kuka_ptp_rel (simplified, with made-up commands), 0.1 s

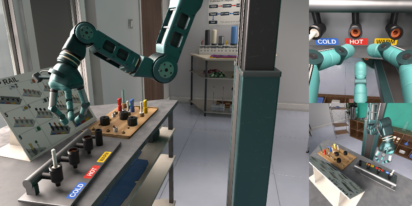R joints -32 15 108 16 -87 158, 424 249 178, 0 -1 -100, -52 -85 1, 22, tips 0 -19 152, 17 10 152, -17 10 152. Torso joints 741. Base. Camera 43 930 439, 18 -94 -29, -98 -18 -3

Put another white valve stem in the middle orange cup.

PTP_REL {A1 3.81, A2 -2.14, A3 2.19, A4 2.24, A5 -1.00, A6 -2.76}
GRIP(22.5)
